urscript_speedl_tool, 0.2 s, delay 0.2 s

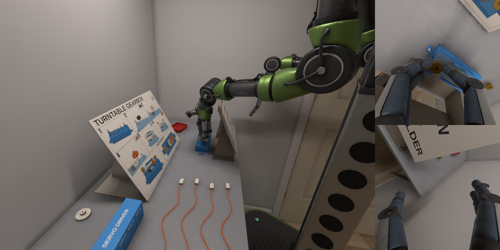R 311 261 921, -63 71 31, -63 -71 32, 126, tips 0 -75 146, 12 74 147, -12 74 147. L 75 359 721, 1 100 0, -33 0 94, 15, tips 0 16 145, 12 -16 146, -12 -15 146. Base. Camera 443, 0 39 92, 100 -1 0

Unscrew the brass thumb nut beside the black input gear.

speedl(in_tool([0.000, 0.000, 0.000, 0.00, 0.00, 0.00]), a=5) # right
rq_move(0) # right
set_thumb([0.000, 0.000, 0.000]) # right
set_index([0.000, 0.000, 0.000]) # right
set_middle([0.000, 0.000, 0.000]) # right
speedl(in_tool([-0.001, 0.001, 0.003, 0.00, -0.01, 0.26]), a=5) # left
rq_move(227) # left
set_thumb([0.000, 0.045, 0.015]) # left
set_index([0.000, -0.036, 0.011]) # left
set_middle([0.000, -0.031, 0.011]) # left
set_base([0.000, 0.000, 0.00])
